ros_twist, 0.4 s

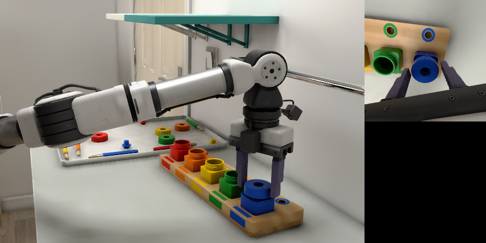R 759 -394 80, 0 -1 -100, 43 -90 1, 63. Base. Camera 355 -1025 402, 35 90 -26, 93 -36 1

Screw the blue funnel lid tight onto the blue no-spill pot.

twist: {linear: {x: 0.000, y: 0.000, z: 0.000}, angular: {x: 0.00, y: 0.00, z: -0.01}}
gripper: {position: 0.048}
cmd_vel: {linear: {x: 0.000, y: 0.000}, angular: {z: 0.000}}
